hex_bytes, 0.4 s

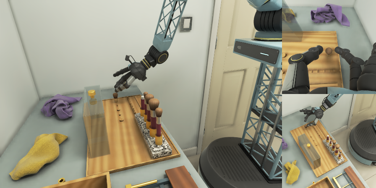R -136 318 840, -80 58 -16, -19 1 98, 35, tips 0 -30 176, 30 124 157, 0 28 178, -30 125 157. Base. Camera 417, -2 40 92, 100 4 0

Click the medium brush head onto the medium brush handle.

7F980F80B7F37FE7FAC50800800800800800800800800800800800800800800800
